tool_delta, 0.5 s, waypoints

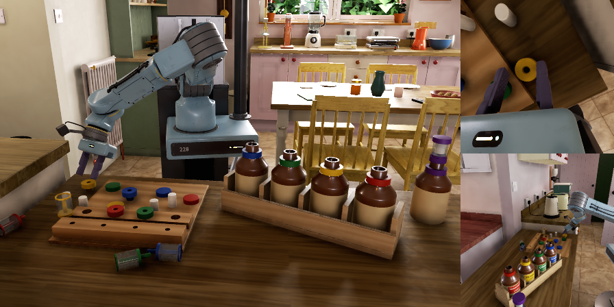R -398 410 969, -28 83 -49, -87 0 50, 42. Base. Camera 464, 0 35 94, 100 -1 0

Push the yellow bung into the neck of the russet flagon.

R487498518500500500500 B500500500
